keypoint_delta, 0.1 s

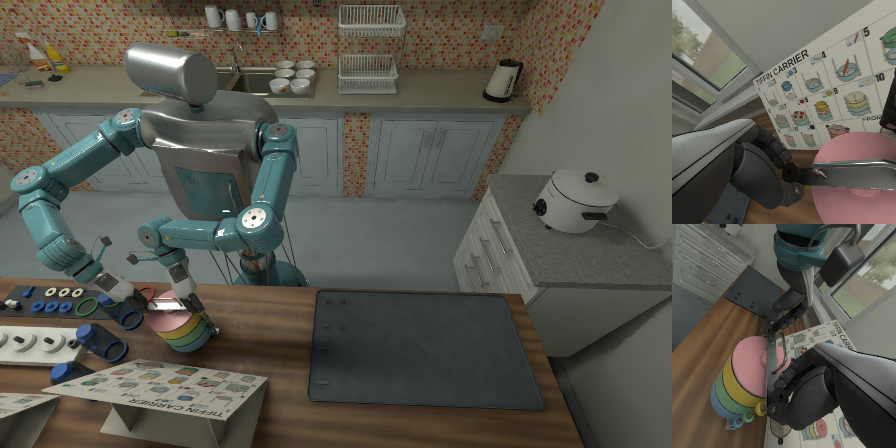R -563 780 407, 3 100 4, 87 -1 -49, 19, tips 14 29 124, 21 62 126, 4 63 125. L -407 776 408, 0 100 0, -60 0 80, 33, tips 15 -22 125, 21 -71 125, 4 -71 126. Base. Camera 991, 0 74 67, 100 0 0

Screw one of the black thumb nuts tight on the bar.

R500501500512500493486500507t501516495i499488496m500496498 L500503500503499497497499504t500500500i500500500m500500500 B500500500
